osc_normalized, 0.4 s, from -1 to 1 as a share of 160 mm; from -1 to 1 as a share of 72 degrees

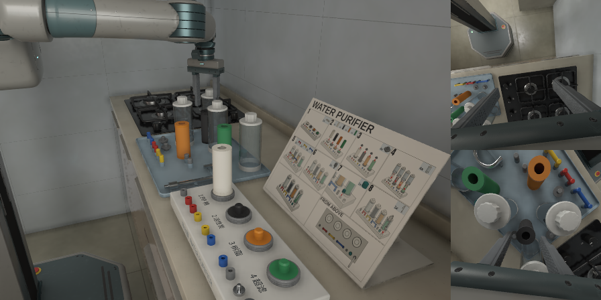R 654 30 158, 0 0 -100, -64 77 0, 68. L 381 416 452, 0 0 -100, 0 100 0, 128. Base. Camera 239 -1180 532, 34 85 -40, 93 -38 -1

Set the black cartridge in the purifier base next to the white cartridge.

[-0.001, 0.001, -0.257, -0.002, -0.002, 0.000, -0.06, 0.000, 0.000, 0.000, 0.000, 0.000, 0.000, -1.00, 0.000, 0.000, 0.000]
